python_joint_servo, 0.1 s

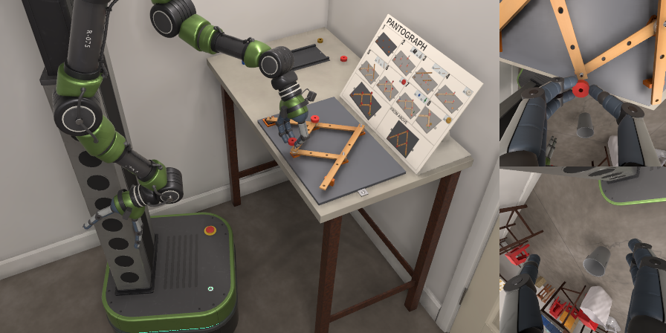R joints -14 -29 63 11 -105 14, -81 -238 718, -52 -11 -85, 85 -6 -52, 126, tips 0 -75 146, 12 74 147, -12 74 147. L joints -36 3 85 15 -50 156, 443 -74 876, 0 0 -100, 58 -82 0, 16, tips 0 17 145, 12 -16 146, -12 -18 146. Torso joints 779. Base. Camera 290 -1223 1869, 2 73 -69, 100 -6 -4
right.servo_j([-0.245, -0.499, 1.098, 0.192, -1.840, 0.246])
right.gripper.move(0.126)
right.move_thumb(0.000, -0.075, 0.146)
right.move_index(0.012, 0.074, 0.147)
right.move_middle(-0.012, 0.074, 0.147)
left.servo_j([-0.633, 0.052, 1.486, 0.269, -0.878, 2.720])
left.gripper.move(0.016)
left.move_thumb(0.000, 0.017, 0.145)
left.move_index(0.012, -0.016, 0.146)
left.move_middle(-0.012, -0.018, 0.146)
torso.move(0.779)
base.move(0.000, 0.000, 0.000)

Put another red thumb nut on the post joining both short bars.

left.servo_j([-0.627, 0.052, 1.482, 0.275, -0.876, 2.710])
left.gripper.move(0.001)
left.move_thumb(0.000, 0.008, 0.142)
left.move_index(0.012, -0.007, 0.143)
left.move_middle(-0.012, -0.010, 0.144)
